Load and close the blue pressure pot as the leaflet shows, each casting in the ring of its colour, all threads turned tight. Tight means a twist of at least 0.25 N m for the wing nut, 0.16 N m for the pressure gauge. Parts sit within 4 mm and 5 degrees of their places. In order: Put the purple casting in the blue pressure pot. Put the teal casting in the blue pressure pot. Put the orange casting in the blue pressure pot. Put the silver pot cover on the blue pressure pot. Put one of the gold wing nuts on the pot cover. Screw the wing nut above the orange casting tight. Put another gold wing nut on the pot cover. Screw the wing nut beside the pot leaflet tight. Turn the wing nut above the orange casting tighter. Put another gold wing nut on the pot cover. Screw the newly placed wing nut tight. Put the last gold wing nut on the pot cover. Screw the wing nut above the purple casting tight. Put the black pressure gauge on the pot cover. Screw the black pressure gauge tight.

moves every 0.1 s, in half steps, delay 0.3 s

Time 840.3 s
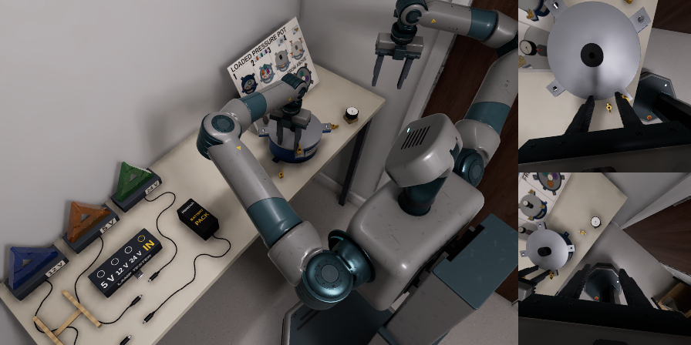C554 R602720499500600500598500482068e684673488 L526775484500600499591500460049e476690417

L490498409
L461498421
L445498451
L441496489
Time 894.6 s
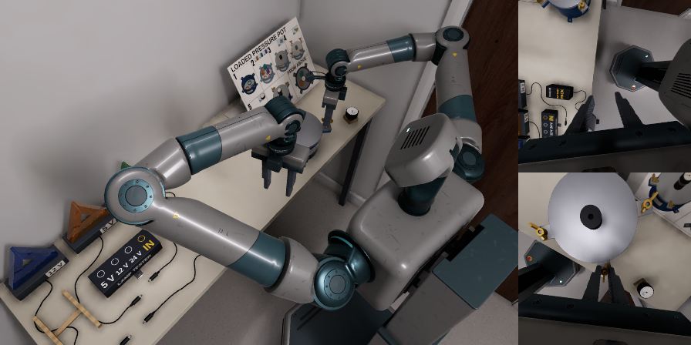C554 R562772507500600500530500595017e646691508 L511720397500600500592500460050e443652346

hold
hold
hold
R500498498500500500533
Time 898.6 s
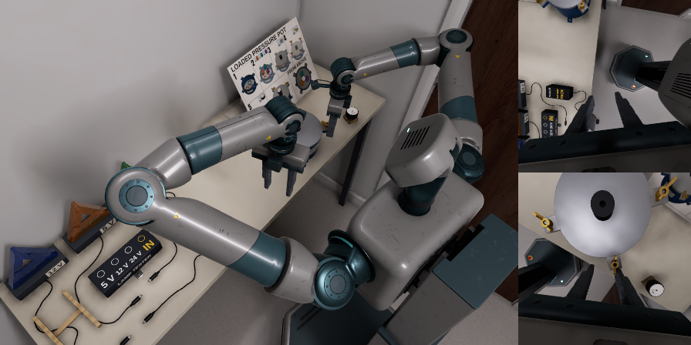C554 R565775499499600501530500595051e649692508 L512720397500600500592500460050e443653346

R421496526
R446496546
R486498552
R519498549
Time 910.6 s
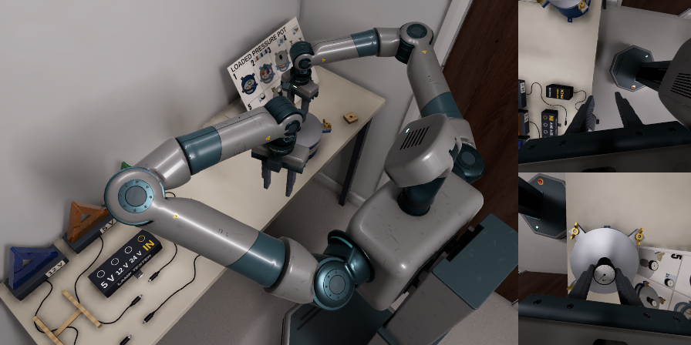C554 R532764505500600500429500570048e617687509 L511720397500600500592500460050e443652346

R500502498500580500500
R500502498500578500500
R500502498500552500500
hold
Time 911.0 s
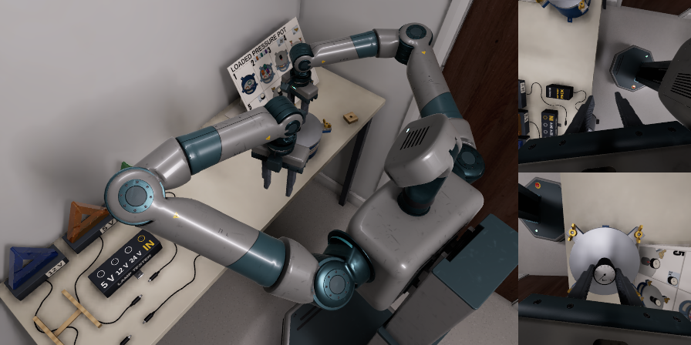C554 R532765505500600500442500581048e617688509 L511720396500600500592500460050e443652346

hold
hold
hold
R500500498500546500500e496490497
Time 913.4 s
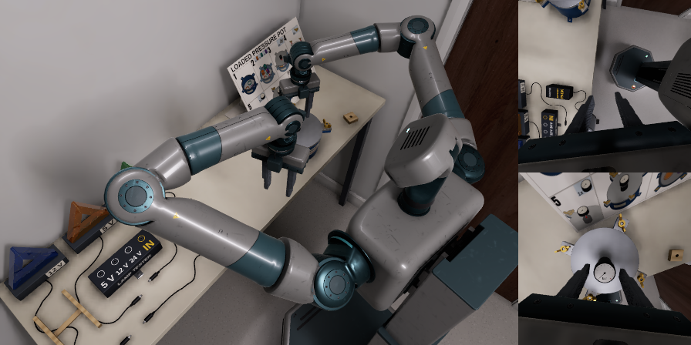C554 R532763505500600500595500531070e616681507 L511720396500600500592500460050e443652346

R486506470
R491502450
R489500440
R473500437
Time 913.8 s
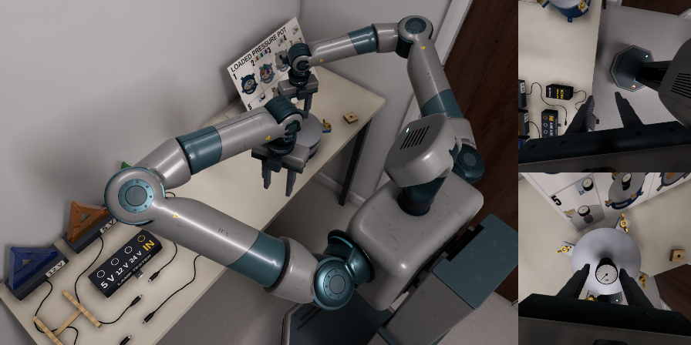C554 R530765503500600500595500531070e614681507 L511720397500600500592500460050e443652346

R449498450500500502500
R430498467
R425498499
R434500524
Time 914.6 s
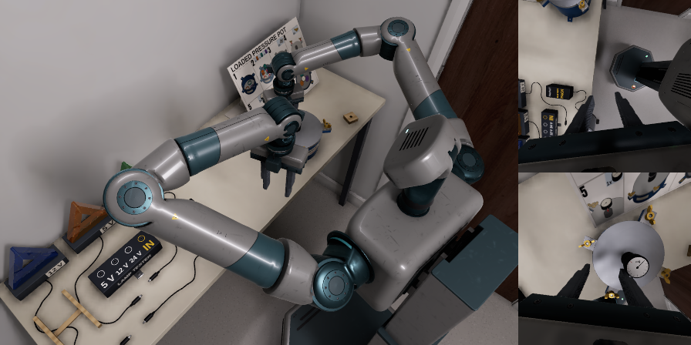C554 R516765496501600499595500531070e600681504 L511720396500600500592500460050e443653346

R529498563
R553500551e543500511
R571500527
R577500500
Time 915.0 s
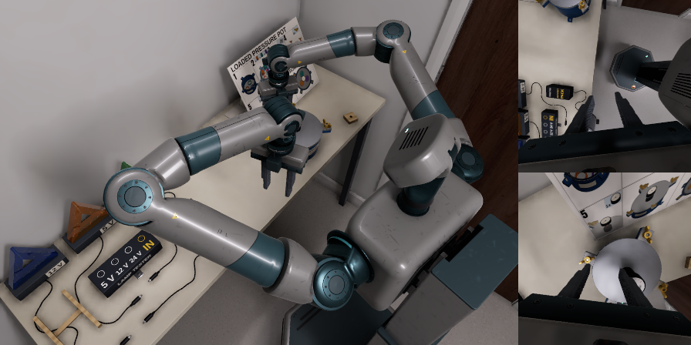C554 R515765507499600500595501531068e600683505 L511720396500600500592500460050e443652346

R569500470
R555500442
R536500427
R518500424
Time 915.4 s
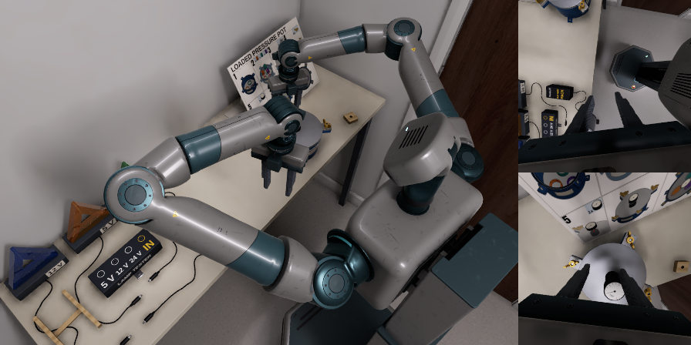C554 R526765510499600501595500532071e610682507 L511720397500600500592500460050e443652346

R497500427
R474498433
R449498448
R432498467
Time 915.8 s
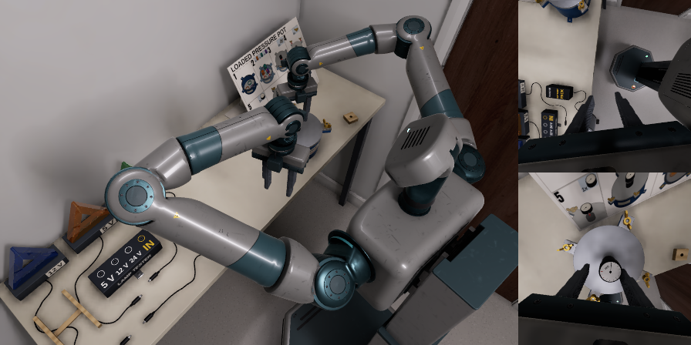C554 R530765500500600501595499531073e613680507 L511720396500600500592500460050e443652346

R427498499
R436498525
R450498549
R468498566
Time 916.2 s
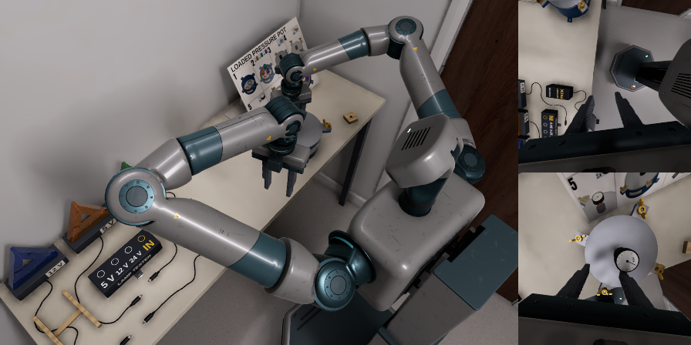C554 R522765493501600499595499531070e604680505 L511720396500600500592500460050e443653346

R487498573
R505500572e504508503
R529500561
R553500551
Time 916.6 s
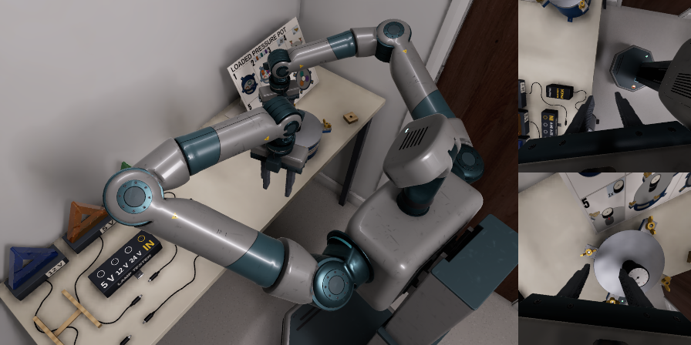C554 R514765501500600499595500531069e599683505 L511720397500600500592500460050e443652346

R571500527
R579500500
R569500470
R555500442
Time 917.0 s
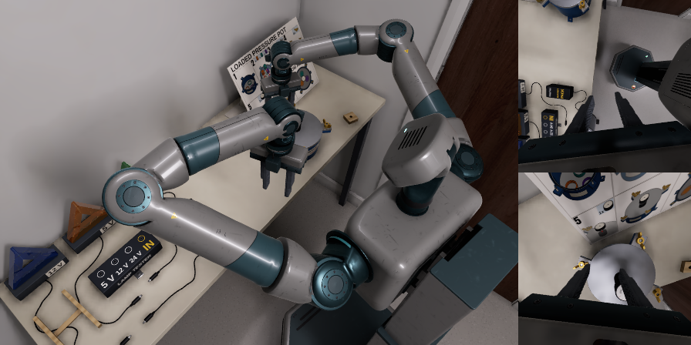C554 R519765511499600500595501532069e604683506 L511720397500600500592500460050e443652346

R536500427
R518500424
R497500429
R474500433
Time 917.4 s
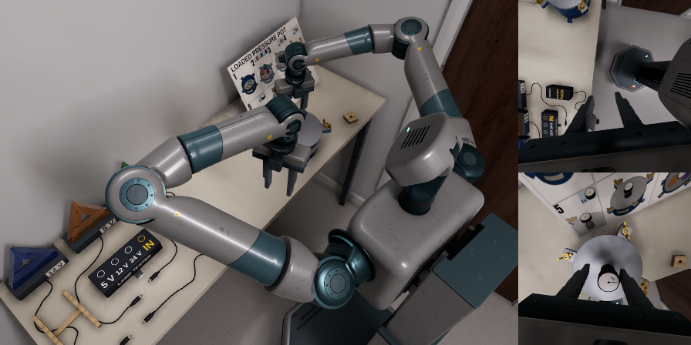C554 R529765505500600501595500531071e613681507 L512720397500600500592500460050e443652346

R450498446
R430498467
R427498499
R436500525e443508489
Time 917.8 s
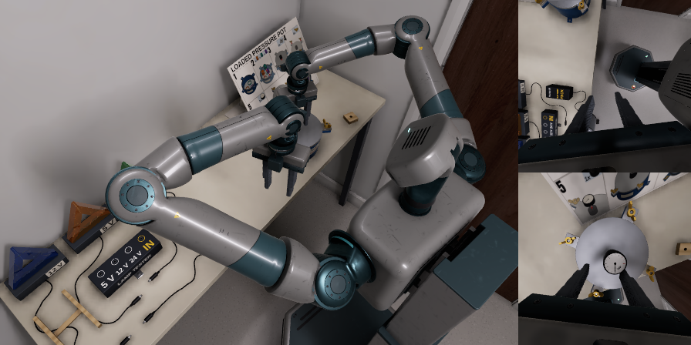C554 R528766495501600500595499531072e609680506 L512720397500600500592500460050e443652346

R452500549e457508491
R468500566
R487500573
R505498572
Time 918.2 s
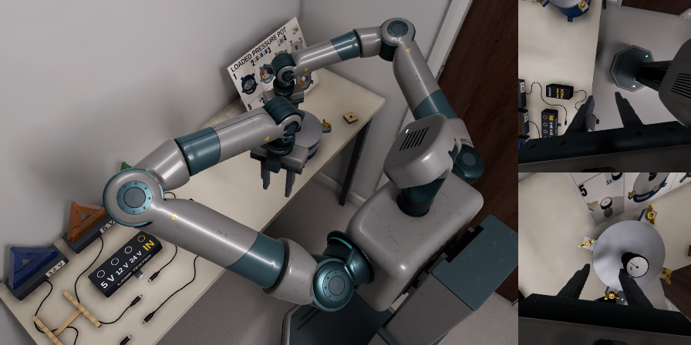C554 R516766496501600499595500531070e600681505 L511720396500600500592500460050e443652346

R529498563
R553500551
R574500532
R587500511
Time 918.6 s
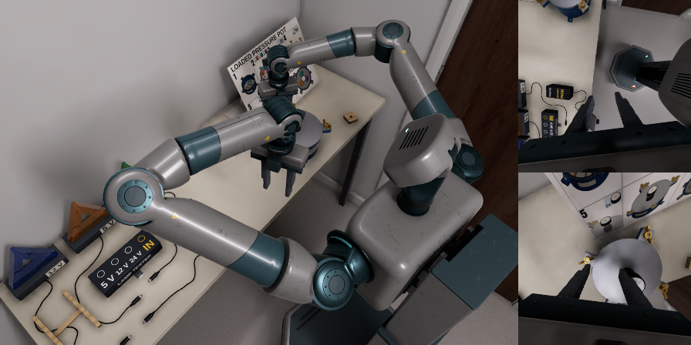C554 R515766507499600500595501531068e600683505 L511720396500600500592500460050e443652346

R588500481
R582502454
R556500450
hold
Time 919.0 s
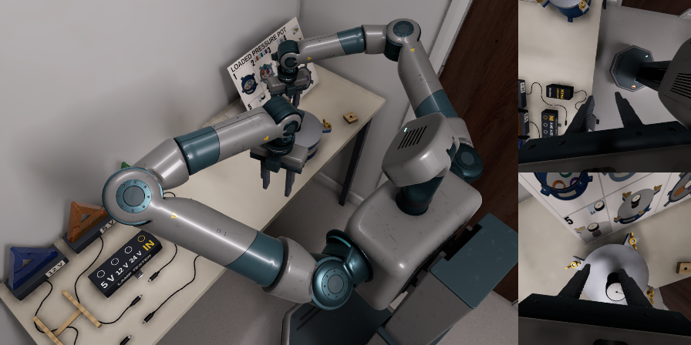C554 R525766511498600501595501532069e611683507 L511720397500600500592500460050e443652346

hold
hold
hold
hold
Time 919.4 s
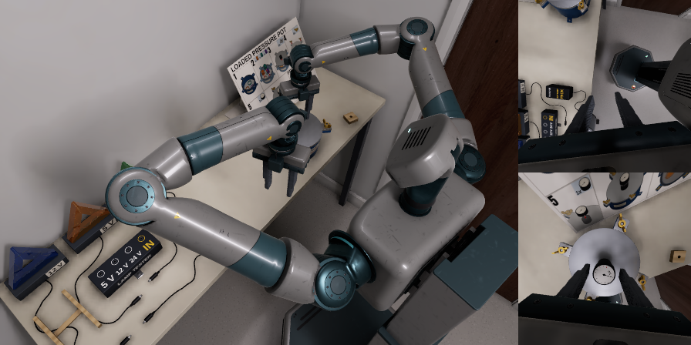C554 R532766505500600500595500531070e616682508 L512720396500600500592500460050e443652346

hold
hold
hold
R502498498
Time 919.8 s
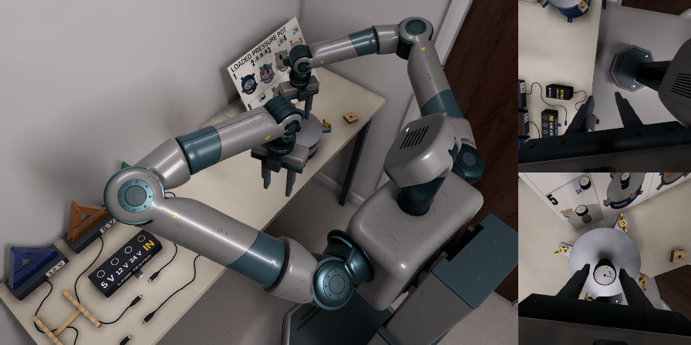C554 R532766505500600500595500531070e616682508 L511720397500600500592500460050e443652346

hold
hold
hold
R502498498500500500460
R500498498500500500460
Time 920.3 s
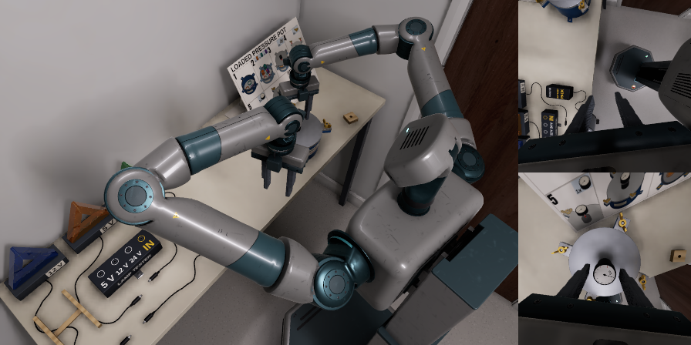C554 R532766505500600500595500531070e616682508 L511720397500600500592500460050e443652346

R500498498500500500460
R502498498500500500490
R502498498500510500490
R502498498500530500490
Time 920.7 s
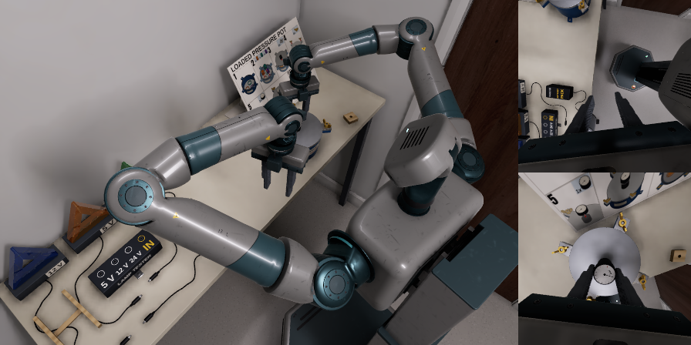C554 R532766505500600500595500531049e616682508 L511720397500600500592500460050e443652346

R502498498500550500500e494490497
R502498498500564500500
R502498500500558500500
hold
hold
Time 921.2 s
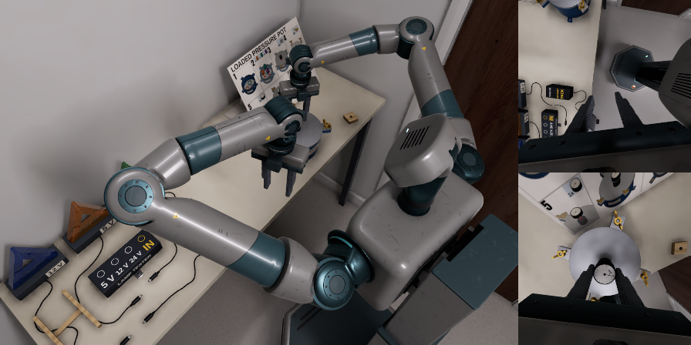C554 R532766505500600499599500513049e616681507 L511720397500600500592500460050e443652346

hold
hold
hold
R502498498502504498517
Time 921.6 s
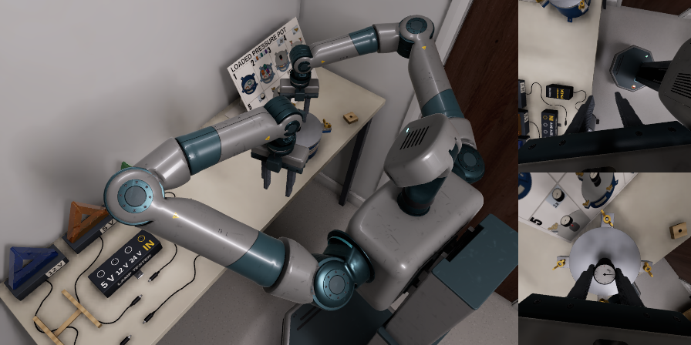C554 R532766505500600499600500498049e616681507 L511720396500600500592500460050e443652346

hold
hold
R500498498500502500500
R500496498
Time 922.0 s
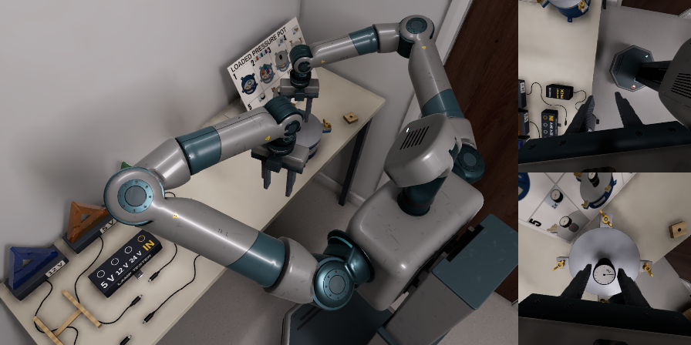C554 R532766505500600500600500497066e616680507 L511720397500600500592500460050e443652346

R502478498
R503456496
R505432495
R508416489
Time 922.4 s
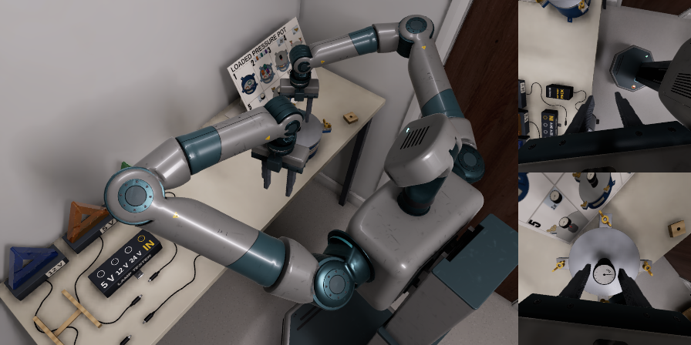C554 R532765505500600500600500496066e615680507 L511720397500600500592500460050e443652346

R518410476
R528412464
R535420459
R534430461e528460486
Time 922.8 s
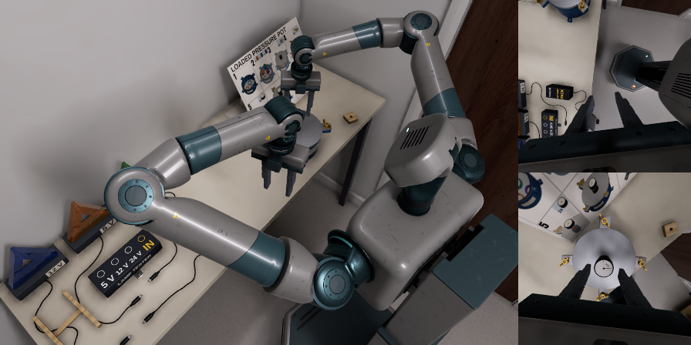C554 R533754504500600500600500496066e618675506 L511720397500600500592500460050e443652346

R527444468
R520460475
R513476484
R507488491
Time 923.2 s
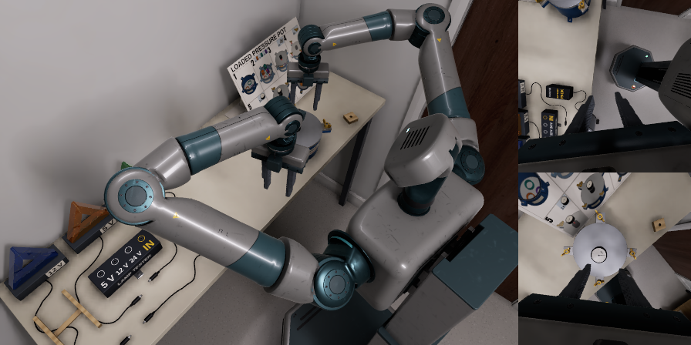C554 R538743498500600500600500496066e623668504 L511720397500600500592500460050e443652346

hold
hold
hold
hold
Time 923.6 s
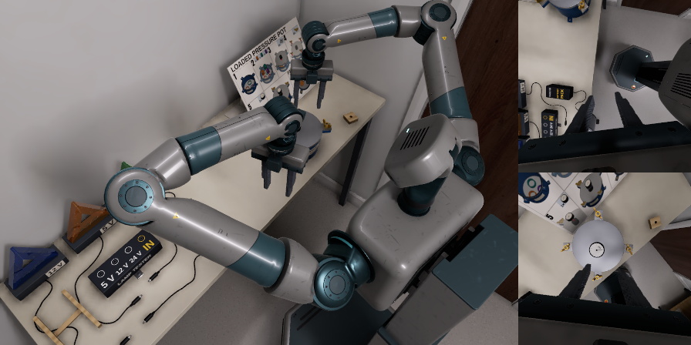C554 R539740496500600500600500496066e624666503 L511720397500600500592500460050e443653346

hold
R500498498
hold
hold
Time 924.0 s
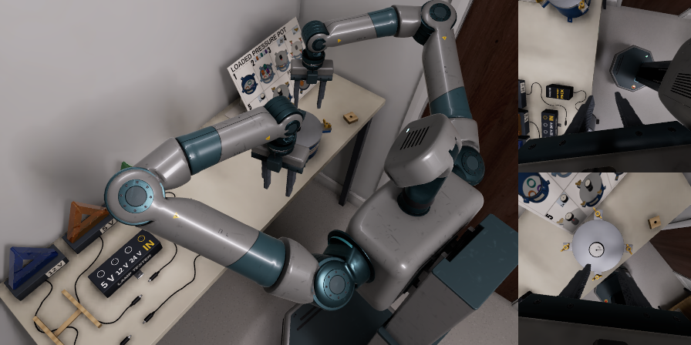C554 R539740496500600500600500496066e624666503 L511720397500600500592500460050e443653346

hold
hold
hold
hold
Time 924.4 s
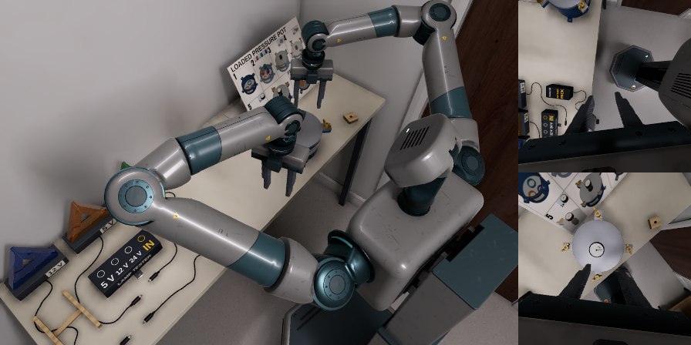C554 R539740496500600500600500496066e624666503 L511720397500600500592500460050e443653346

done
